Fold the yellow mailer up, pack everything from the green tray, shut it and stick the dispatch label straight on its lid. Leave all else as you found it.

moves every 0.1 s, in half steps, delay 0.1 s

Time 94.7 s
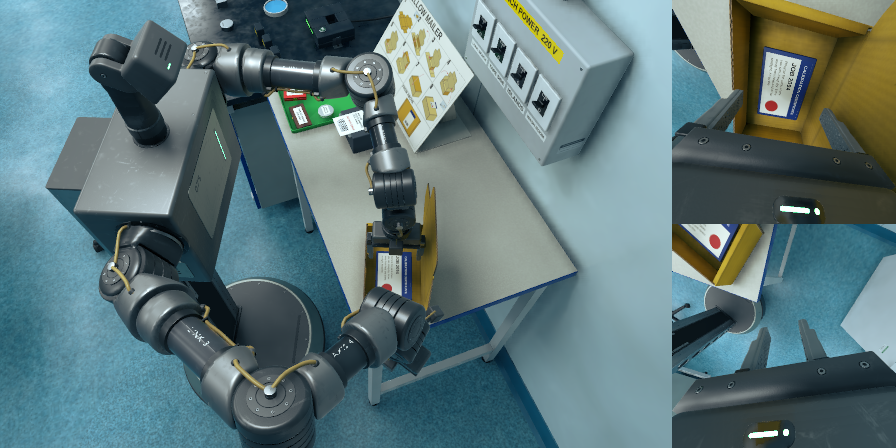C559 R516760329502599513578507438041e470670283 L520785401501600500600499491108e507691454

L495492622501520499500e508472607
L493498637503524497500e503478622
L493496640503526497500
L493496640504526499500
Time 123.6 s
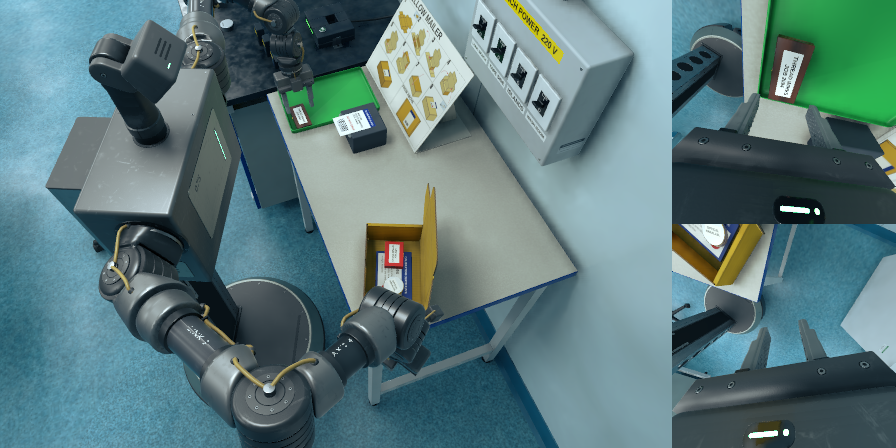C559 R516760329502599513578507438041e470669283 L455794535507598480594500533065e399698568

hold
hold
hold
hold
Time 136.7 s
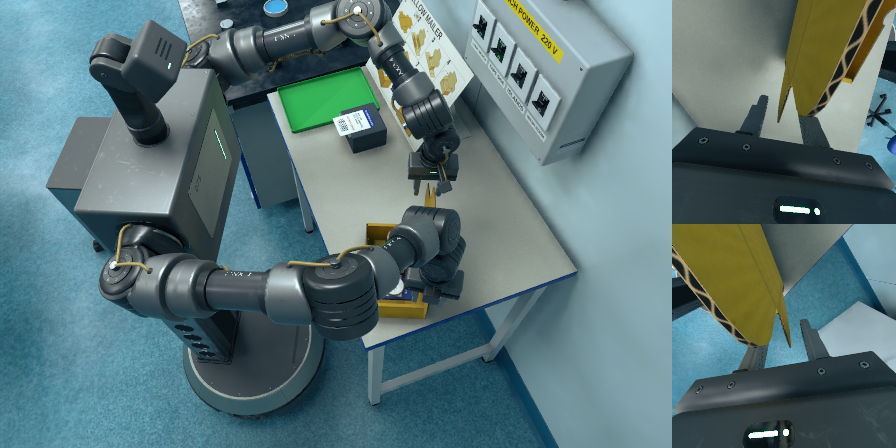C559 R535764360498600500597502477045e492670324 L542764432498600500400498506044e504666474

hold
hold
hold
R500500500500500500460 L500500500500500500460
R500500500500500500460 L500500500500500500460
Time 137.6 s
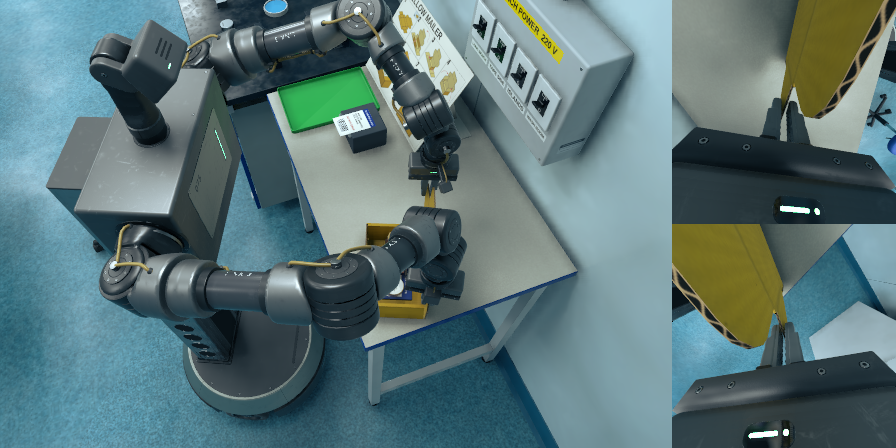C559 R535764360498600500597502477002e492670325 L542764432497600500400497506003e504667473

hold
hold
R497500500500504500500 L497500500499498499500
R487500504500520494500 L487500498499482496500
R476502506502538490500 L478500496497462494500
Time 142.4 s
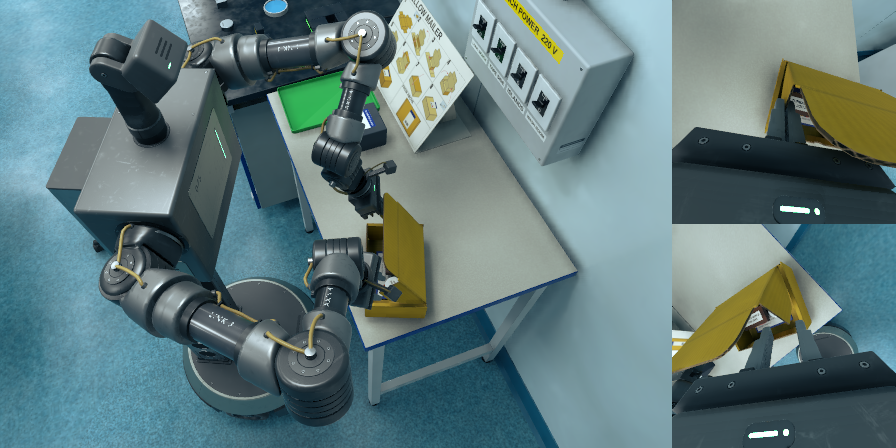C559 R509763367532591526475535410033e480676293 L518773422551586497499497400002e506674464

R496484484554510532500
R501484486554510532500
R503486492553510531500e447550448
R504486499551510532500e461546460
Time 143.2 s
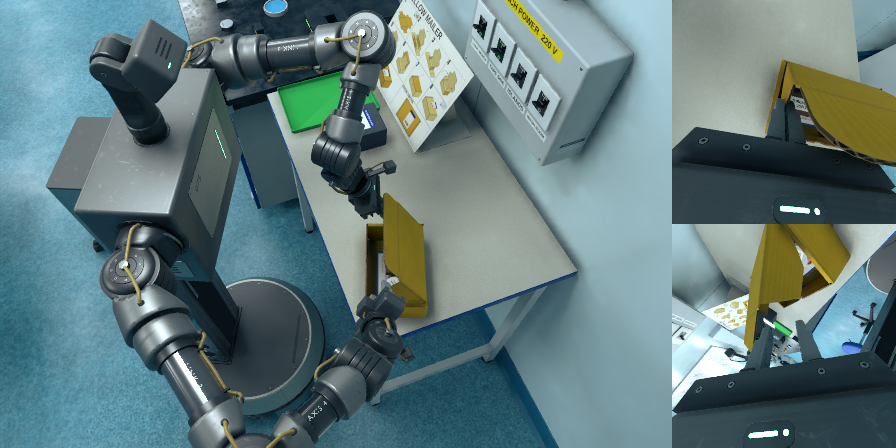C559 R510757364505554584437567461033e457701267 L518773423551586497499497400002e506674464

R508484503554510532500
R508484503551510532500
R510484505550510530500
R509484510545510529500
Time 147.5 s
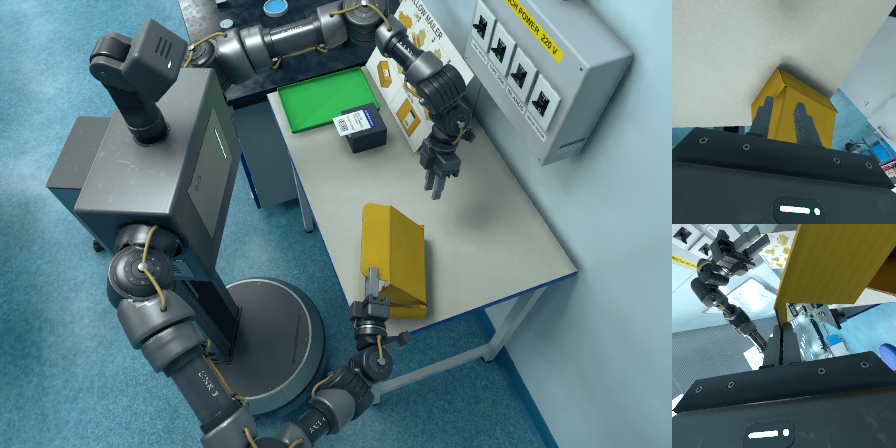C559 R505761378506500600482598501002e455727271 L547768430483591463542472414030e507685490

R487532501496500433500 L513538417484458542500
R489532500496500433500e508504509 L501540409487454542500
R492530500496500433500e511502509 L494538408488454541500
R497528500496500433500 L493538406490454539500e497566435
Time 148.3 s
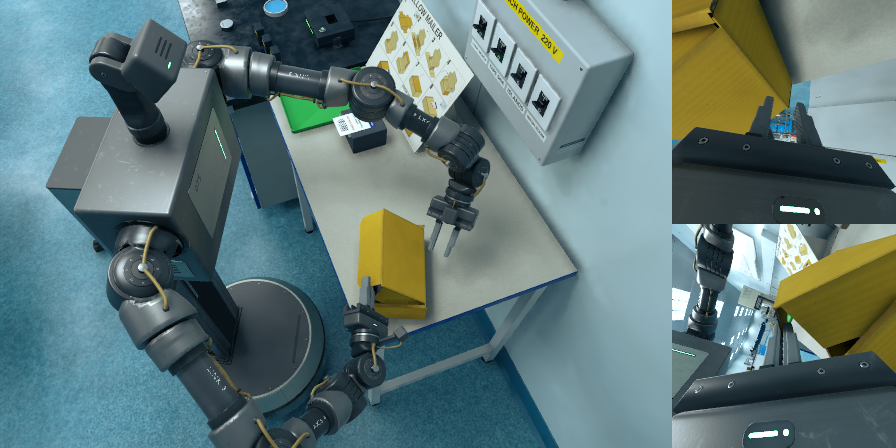C559 R503773378507500600564577496002e458730275 L547782397469570436589498454030e508709463

R500520500498500456500 L499504493
R486520502499500493500
R473520503500500524500 L499500501500500500500
R466524501501498543500
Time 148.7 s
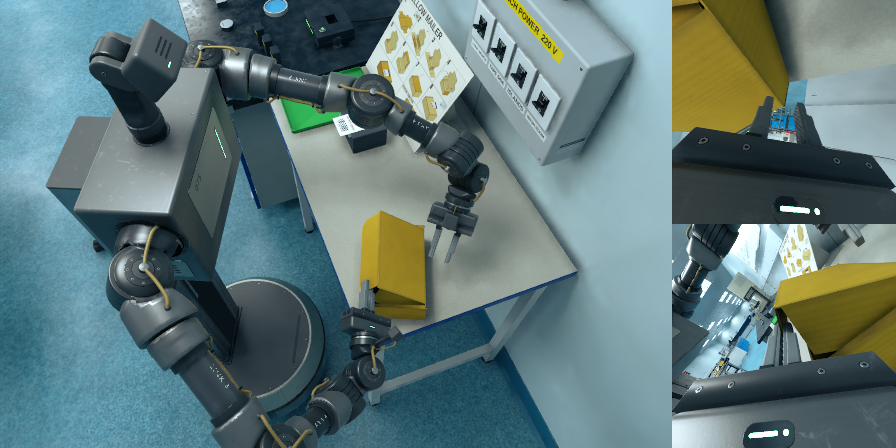C559 R502777378507500600577564495002e459731276 L547783395469568434591500458030e507712460

R466524501502498547500
R469524502502498547500
R477518502501500537500
R487508501501500518500
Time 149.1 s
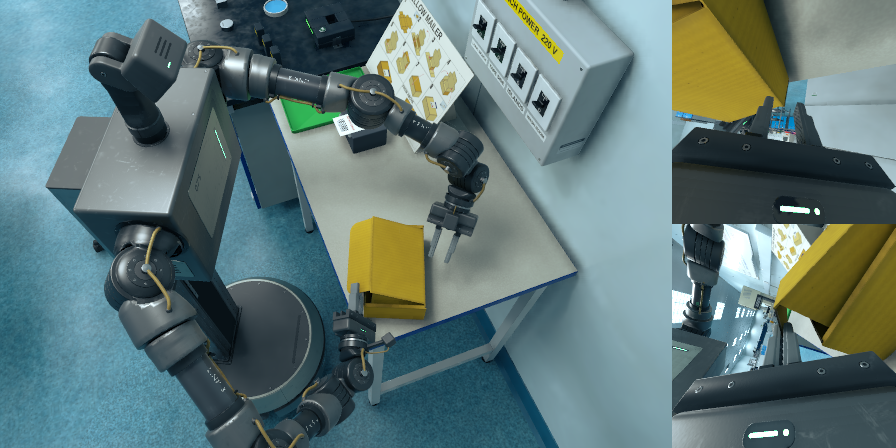C559 R495782379507500600551586497002e454736275 L547783395469568434591500458030e507712460

hold
R497500500500498500500
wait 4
L499498501
hold
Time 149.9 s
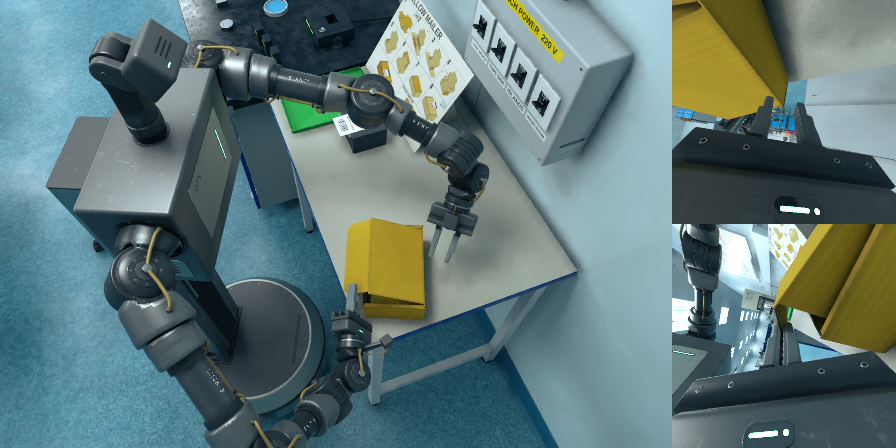C559 R495783379507500600548587497002e454736275 L547783395469568434591500458030e507712460

hold
hold
R500500500500500500534 L496522498500500500470
L496544498
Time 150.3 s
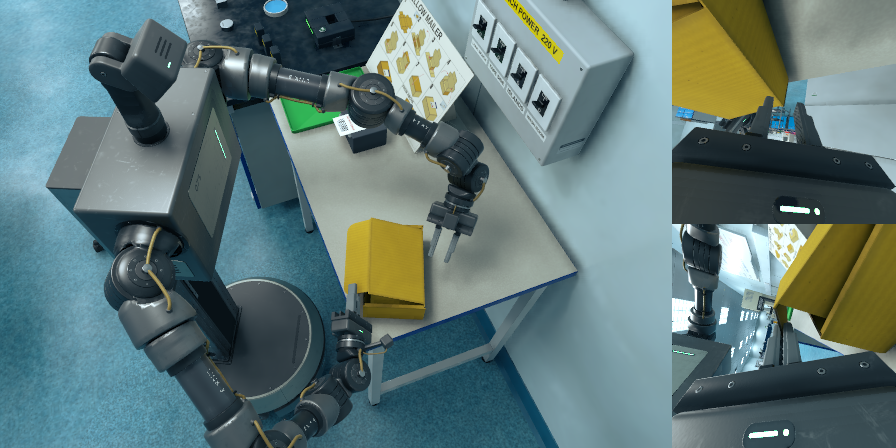C559 R495783379507500600548587497002e454736275 L547783395469568434591500458030e507712460

L493556498
R499500496 L496550498
R498500474 L496534501
R496498449499500501500
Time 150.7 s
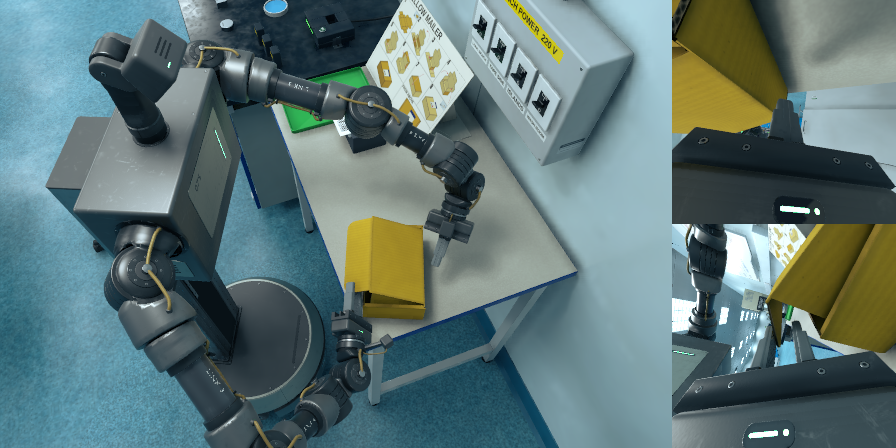C559 R495783378507500600548587497030e454736275 L546792395469568434591500458000e505718457

R501488439497504508500
R505476446494510517500
R512456459490520531500e468446456
R517442468486526540500 L500500500
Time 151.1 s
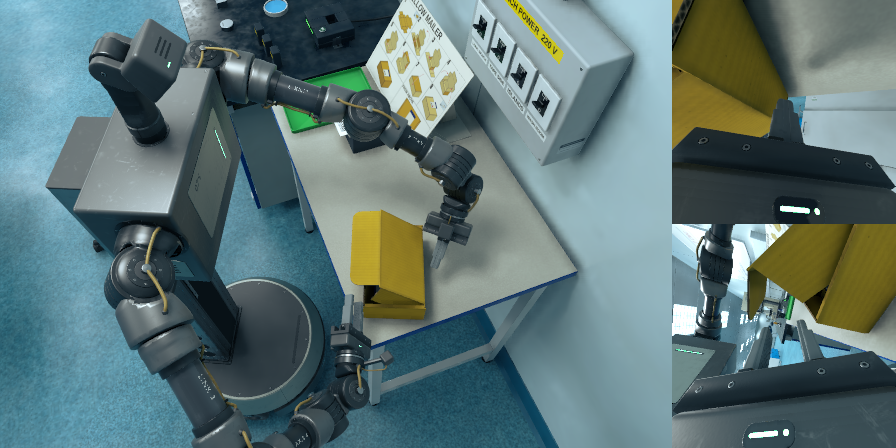C559 R495780368510502599543590494036e448731269 L545794395469569434591500458000e504719456

R518438475486526540500
R515450481487522533500
R508472488494512520500
R503488494497504508500
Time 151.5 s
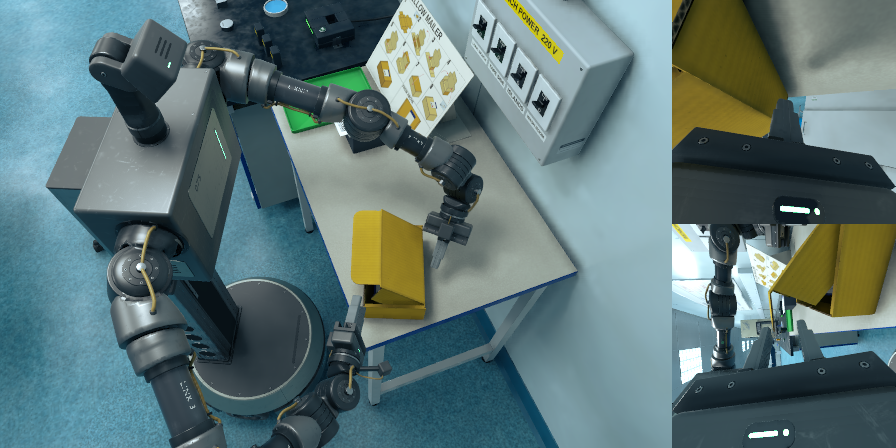C559 R498768362525517595513597479036e441718260 L545794395469568434591500458000e505719456

hold
hold
hold
R508494503492512512540 L492504500497504500500
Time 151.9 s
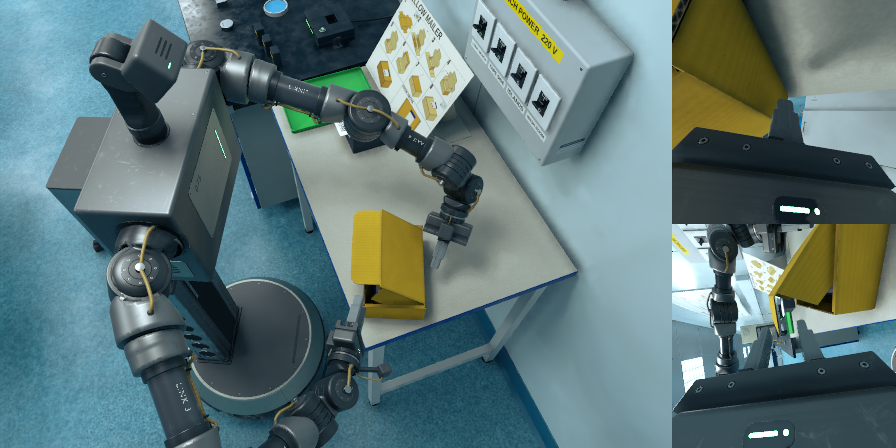C559 R499768361526519595511597478036e440717260 L546794395469569434591500458000e505719456

R517486504483526526540 L483508499497506500500
R521480505477536537540 L480508499499506501500
R521478505473538541540 L486502502
R521478505471538543538 L491500502
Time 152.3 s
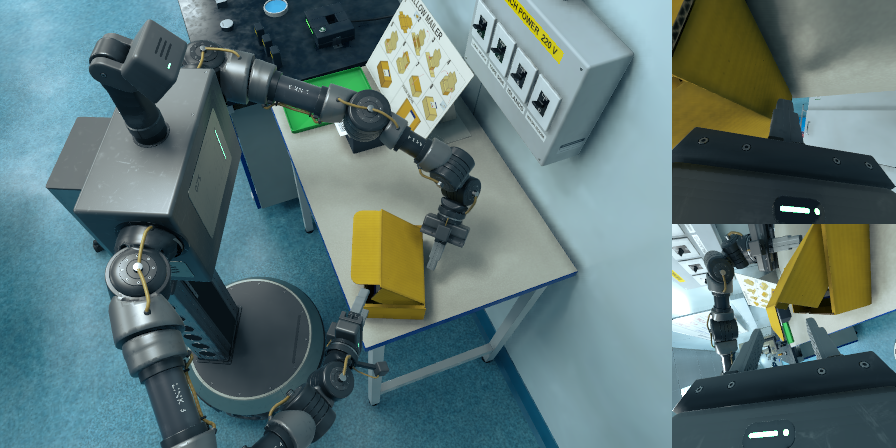C559 R501766362535532588492595469067e440713259 L543795395467568434589500455000e505720457

R521478505471538543500
R520480504473538544500
R521478502473540544500e584416545 Le499500501
R520476501471540543500e596402564
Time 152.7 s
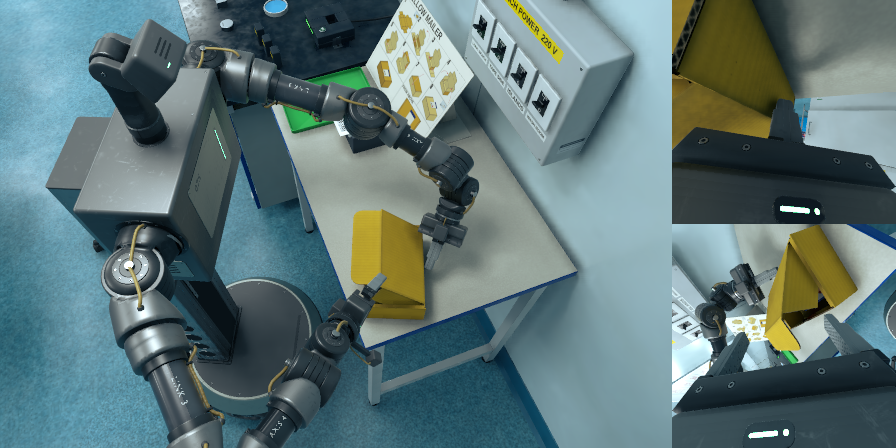C559 R506761363542562566450577459105e453698264 L542795395467568434589500455000e505720458

R517478504471540543500e596394578
R515480511473540544500e596392599
R515486522473540544500
R514496542471540543500
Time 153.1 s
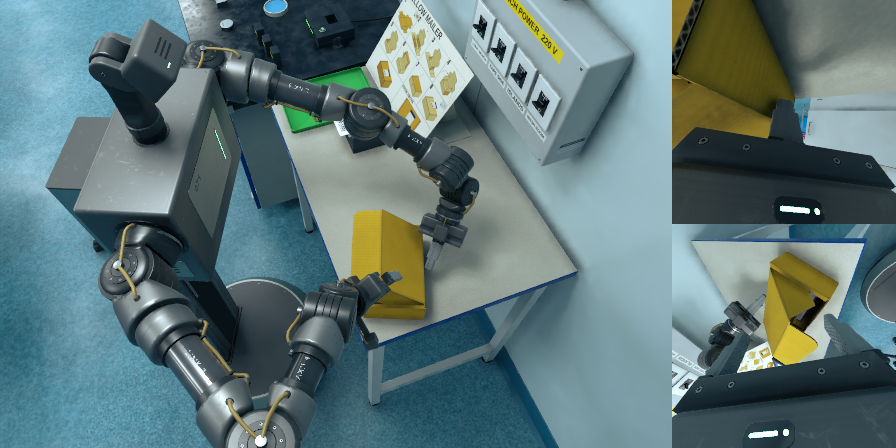C559 R509757364537582544424554464105e467682276 L542796395467568434589500455000e505720458

R514504563470540544500
R515512581473540544500
R513514591473540544500
R512516592474538543500
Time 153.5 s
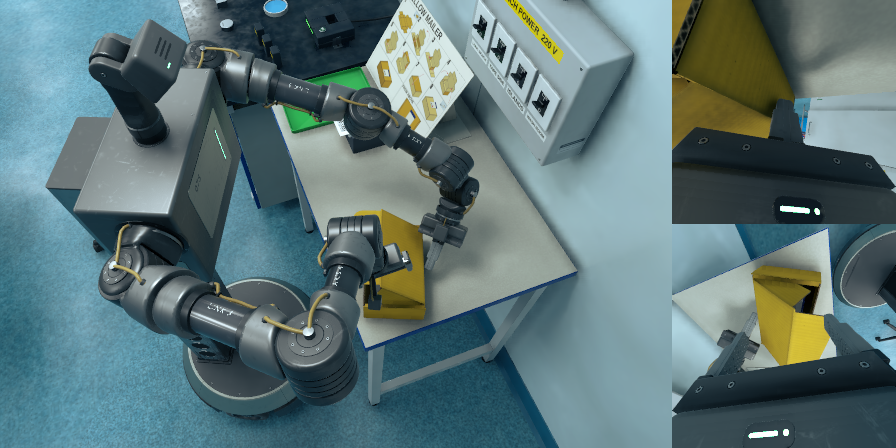C559 R512757375518597519404521481105e486669307 L542795395467568434589500455000e505720458

R509516590476534539500
R504528572483524526500e521520630
R502542552492512512500e513530585
R502544528497504503500e508528541
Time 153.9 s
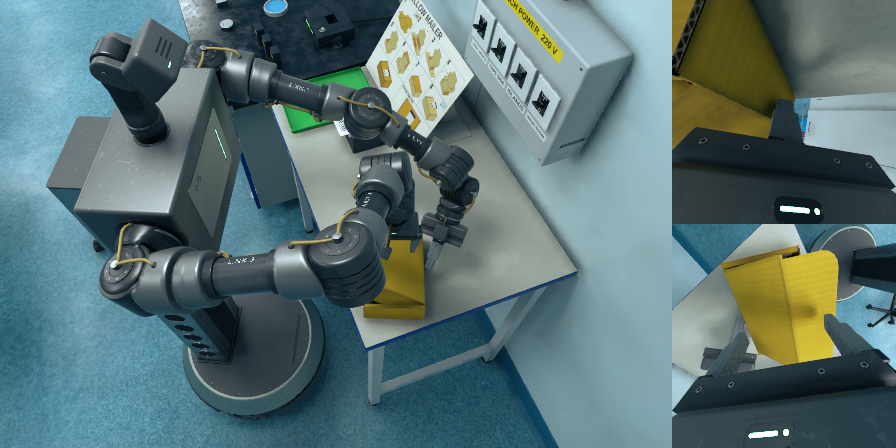C559 R514762394492600501400492504105e495672343 L542796395467567434589500455000e505720458

R502540511500502500500
R504536502
R504534499
R507532499
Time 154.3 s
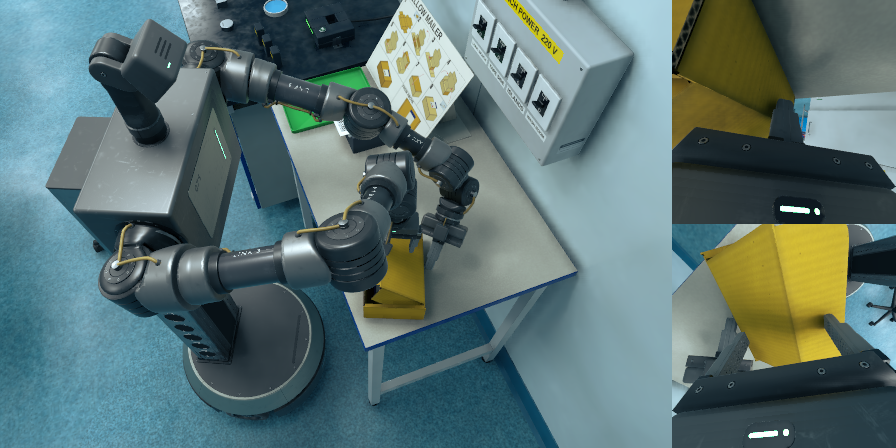C559 R515770397491600500401491506105e496676346 L542795395467568434589500455000e505720458

R510532499
R510530499
R510526499
R510524499
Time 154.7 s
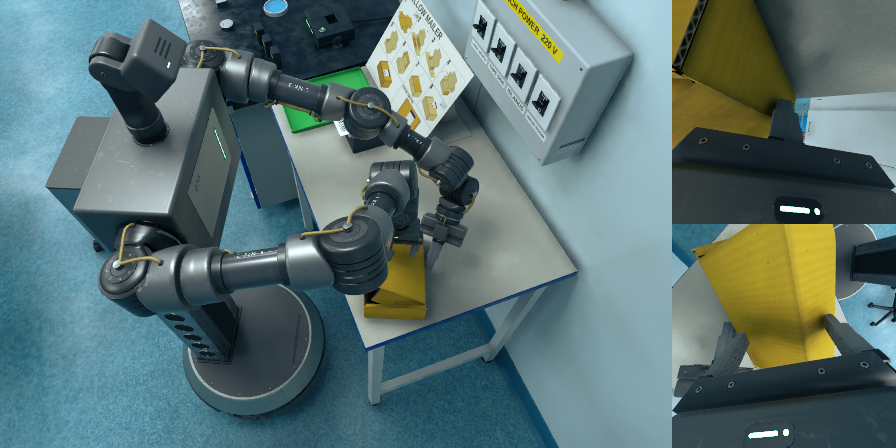C559 R516776397491600500401491506106e497682347 L542795395467568434589500455000e505720458

R510522499
R513520499
R513520499
R510522499
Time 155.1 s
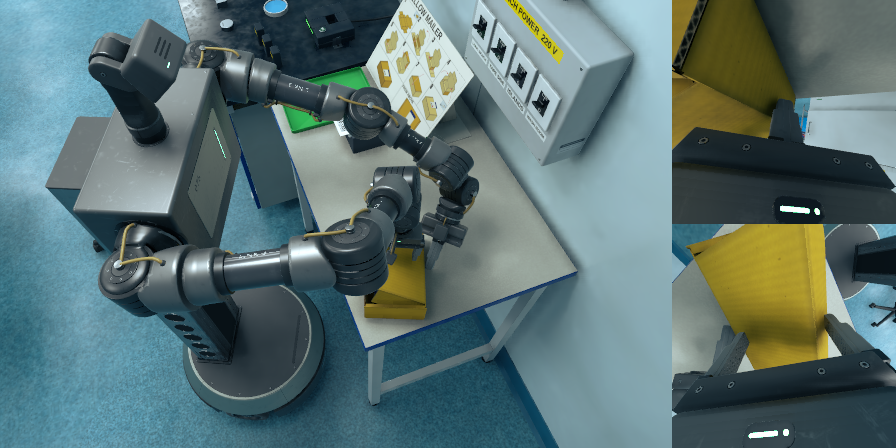C559 R518780397491600500401491505106e497684348 L542795395467568434589500455000e505720458

R506522500
R503522500499500496500
R500520500500500492500
R496520501501500486500
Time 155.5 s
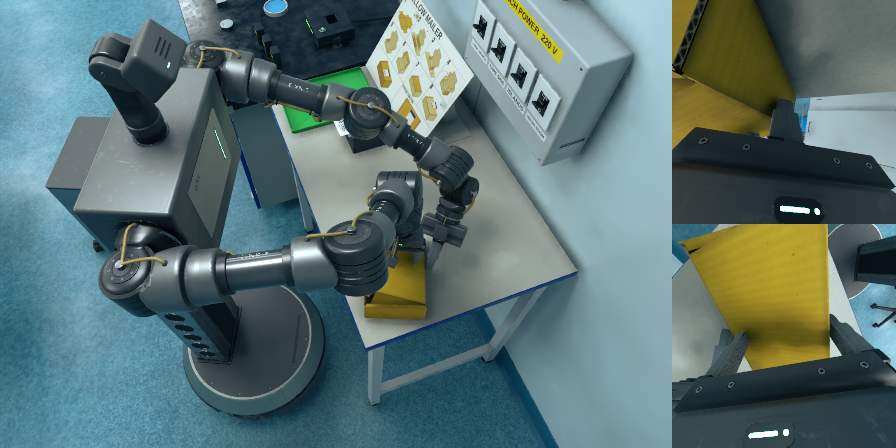C559 R518785397492600500400492505106e497688348 L542795395467568434589500455000e505720458

R493518501499500482500
R487516501
R484514501
R484512501
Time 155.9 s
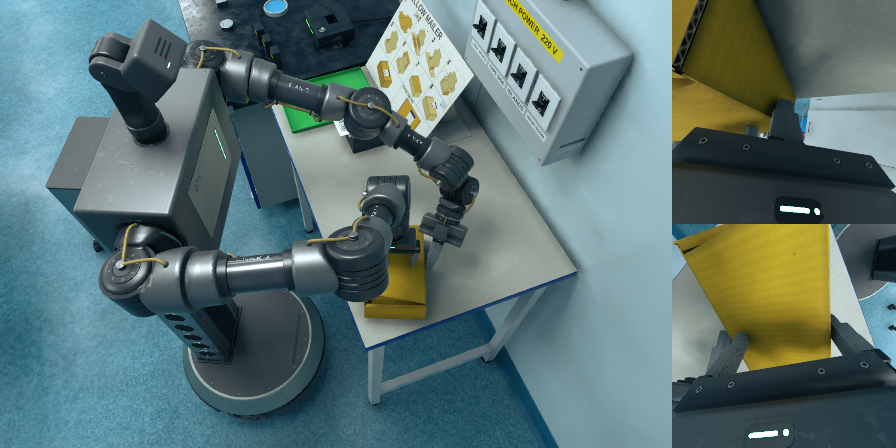C559 R517787397501600500400501506107e498689347 L542795395467568434589500455000e505720458

hold
hold
hold
R484492501501498507503 L508480523500500500528
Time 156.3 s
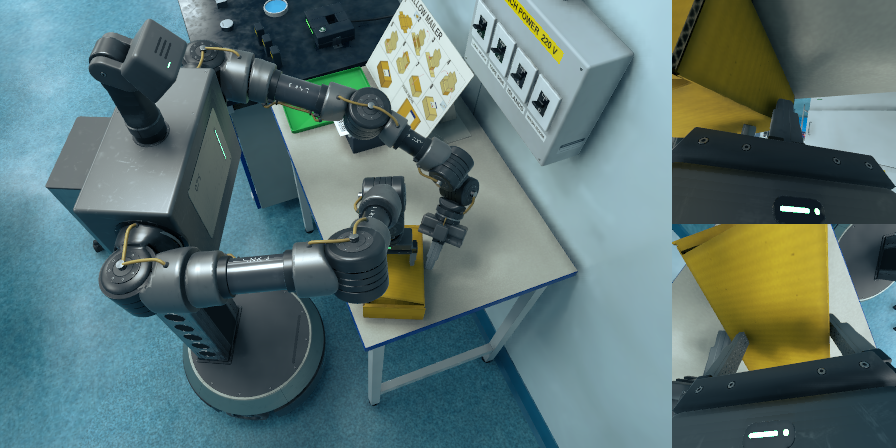C559 R516788397504600499400504506107e498689346 L542795395467568434589500455000e505720458

R472476502 L512458546
R453460502e496464493 L517442569500498497500
R440452506e495458491 L508444577500498494500
R432454506 L494460585500494489500
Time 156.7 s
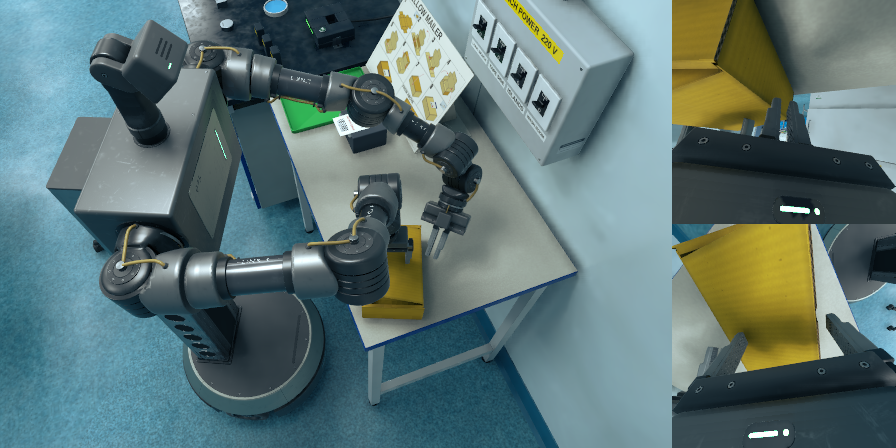C559 R510783397501600500400501505110e497683344 L545787405468568434590499456025e508713474

R430462504 L477478587501492480500
R436478502 L464496593501488472500e452536688
R445496502 L453504600501484466500e426548688
R462518503 L445510605502482463500e409540676
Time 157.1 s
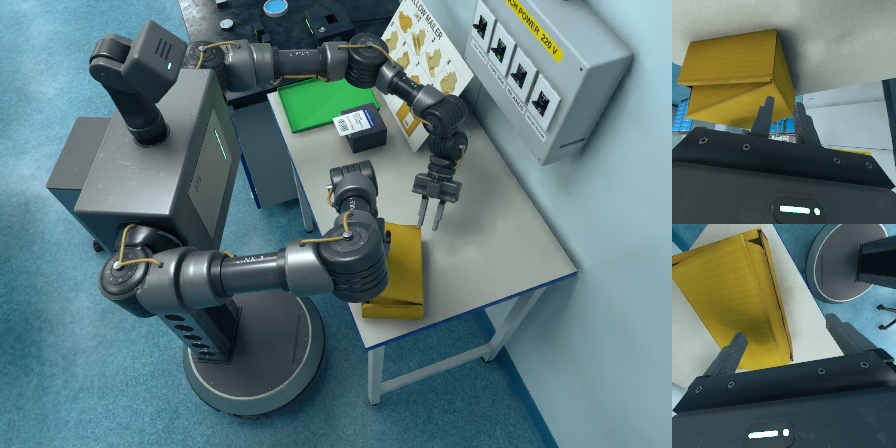C559 R498776398501600500400501505110e496680343 L541784421481572433591488460028e503715501

R480538502 L442510608502482463500
R492550500 L439510611502482463500
R497552500 L439510608502484463500
R499548499 L439510608502482460500
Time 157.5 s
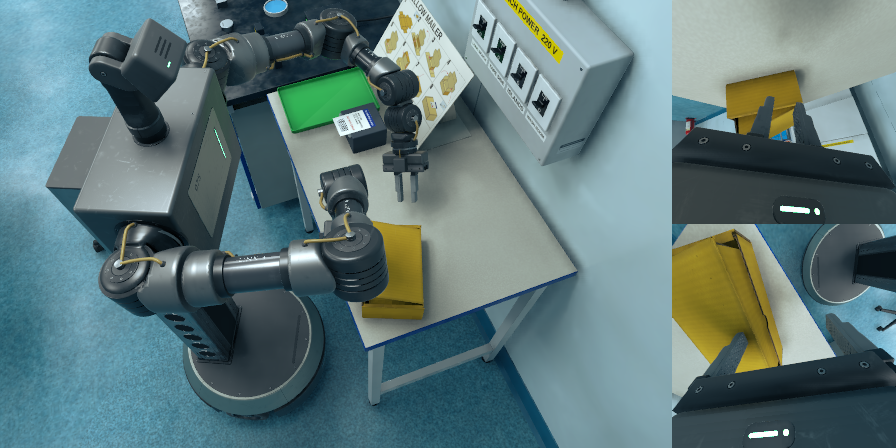C559 R492782398501600500400501505110e497685345 L530786443509575434589464472028e483721534

R501536499 L436510605500482462500
R501528499 L430510605500482459500
R499524499 L426508600500480459500
R502502496 L421508594502480458500
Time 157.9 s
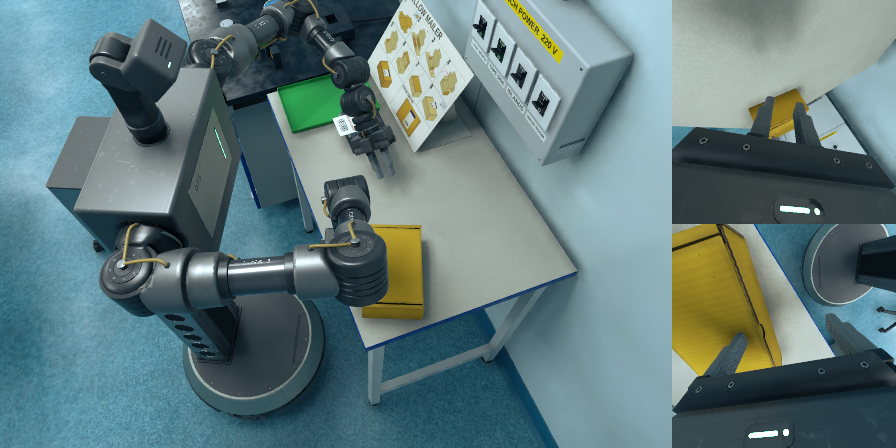C559 R492790398501600500400501505110e498691345 L517788465538569438579441482028e455720556

R507466490 L418508589502480458500
R512442486 L414508590500478456500
R512434486e494444484 L414508590502478455500
R507450490e493454493 L411508590502478455500
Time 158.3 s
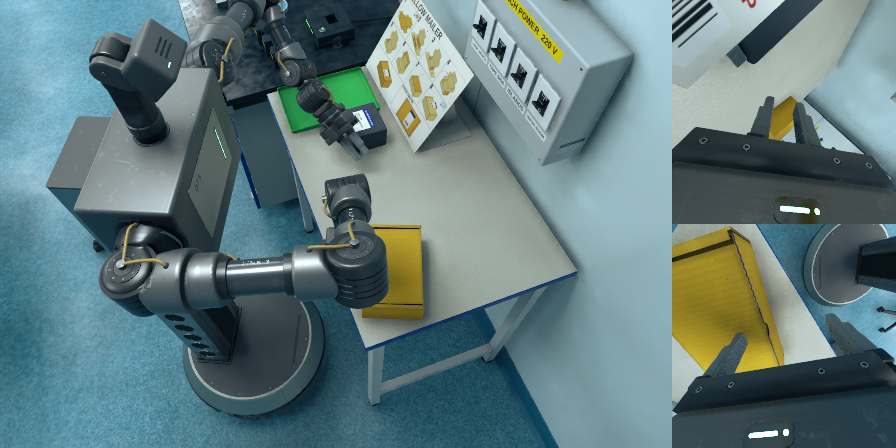C559 R494785397501600500400501505110e497687343 L501789484565554446560420492028e432713566

L410508591503476453500
R501496499 L415508591503476453500
L423508590503478453500
L447506578502482458500e461574481
